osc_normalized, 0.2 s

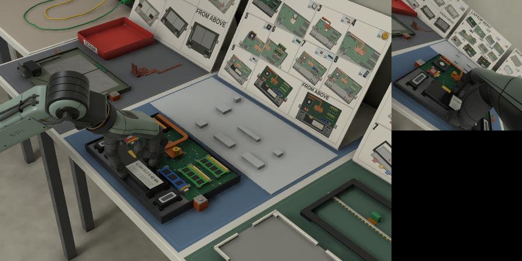R 469 -74 32, 2 0 -100, 93 38 2, 47, tips 20 25 148, 31 91 150, 8 90 150, -14 51 68. Base. Camera 351 -1024 790, 21 79 -58, 96 -27 -3

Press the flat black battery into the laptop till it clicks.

[-0.002, -0.005, 0.025, 0.000, 0.000, 0.000, 0.10, 0.000, -0.009, 0.005, 0.000, -0.006, 0.000, 0.000, -0.007, 0.000, 0.000, 0.000, 0.000, 0.000, 0.000, 0.000]
